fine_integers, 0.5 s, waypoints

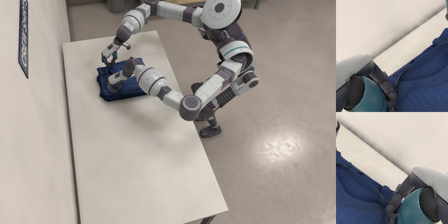R 856 -137 113, 2 0 -100, 99 11 2, 0, tips 23 54 151, 30 72 154, 6 66 152. L 853 74 86, 1 0 -100, -100 6 -1, 0, tips 22 -55 150, 30 -73 154, 6 -68 152. Base. Camera 935 1270 1509, -21 -54 -82, -96 28 6
85565,-13708,11286,20916,23296,174,0,2273,5380,15063,2963,7249,15440,563,6566,15198,85306,7409,8640,-21502,22804,-202,0,2240,-5468,14957,2983,-7286,15397,609,-6787,15173,0,0,0

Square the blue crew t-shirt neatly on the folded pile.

85562,-13706,11286,20917,23295,175,0,2356,6861,14465,2913,5658,14843,584,6366,15106,85166,7368,8858,-21497,22815,-182,0,2396,-6968,14355,2884,-5597,14802,579,-6416,15100,-10,21,1
